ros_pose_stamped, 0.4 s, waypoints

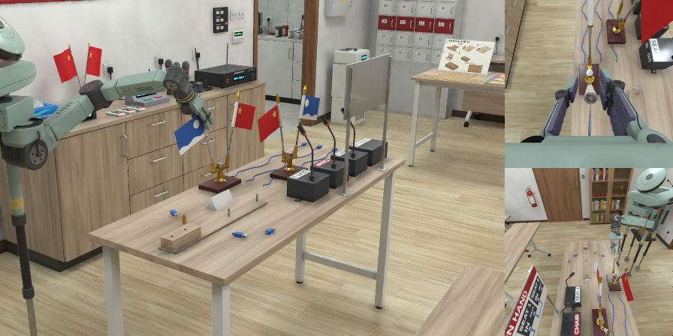R 786 320 1067, 32 57 -76, 88 -48 0, 36. Base. Camera 1166 -1951 1625, -8 95 -31, 100 9 1
pose: {position: {x: 0.7859, y: 0.3198, z: 1.0673}, orientation: {x: -0.807, y: -0.477, z: -0.301, w: 0.176}}
gripper: {position: 0.0362}
base: {forward: 0.0000, left: 0.0000, turn_left: 0.000}

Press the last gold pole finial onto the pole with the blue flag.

pose: {position: {x: 0.7846, y: 0.3173, z: 1.0771}, orientation: {x: -0.807, y: -0.476, z: -0.301, w: 0.176}}
base: {forward: 0.0001, left: 0.0001, turn_left: 0.000}
